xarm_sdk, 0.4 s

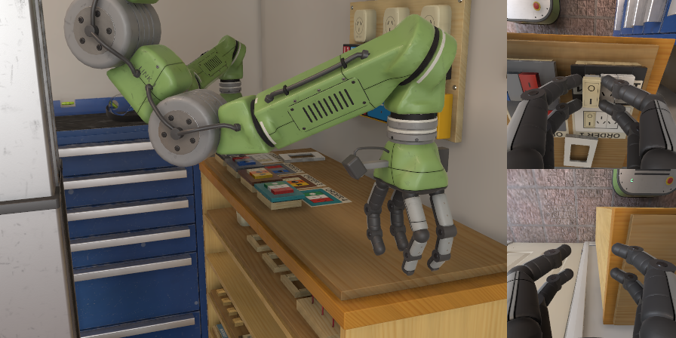R 367 -395 98, 0 0 -100, -3 100 0, 50, tips 18 -33 146, 18 33 147, -18 34 146, -18 -34 147. L 372 482 63, 0 0 -100, -1 100 0, 23, tips 19 20 146, 18 -19 147, -18 -20 146, -18 18 146. Base. Camera -21 -991 391, 28 93 -25, 95 -30 -2
right.set_servo_cartesian([366.6, -394.6, 97.7, -180.0, -0.1, -178.1])
right.set_gripper_position(338)
right.move_thumb(18.4, -32.7, 146.2)
right.move_index(18.4, 33.4, 146.7)
right.move_middle(-18.4, 33.6, 146.4)
right.move_ring(-18.4, -33.6, 146.7)
left.set_servo_cartesian([371.6, 481.6, 63.1, -179.9, 0.1, -179.5])
left.set_gripper_position(156)
left.move_thumb(18.5, 19.8, 145.7)
left.move_index(18.4, -19.3, 146.8)
left.move_middle(-18.4, -20.0, 146.4)
left.move_ring(-18.4, 18.4, 145.9)
base.move(0.0, 0.0, 0.0)

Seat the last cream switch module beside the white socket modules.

right.set_servo_cartesian([366.5, -394.7, 97.7, -179.9, -0.1, -178.1])
right.set_gripper_position(340)
right.move_thumb(18.3, -33.0, 146.8)
right.move_index(18.4, 33.1, 146.6)
right.move_middle(-18.4, 33.9, 146.4)
right.move_ring(-18.4, -33.5, 146.6)
left.set_servo_cartesian([371.5, 481.8, 63.0, -179.8, 0.0, -179.5])
left.set_gripper_position(151)
left.move_thumb(18.5, 19.1, 145.7)
left.move_index(18.4, -19.9, 146.8)
left.move_middle(-18.4, -20.5, 146.4)
left.move_ring(-18.4, 21.2, 146.8)
base.move(-0.1, 0.0, 0.0)
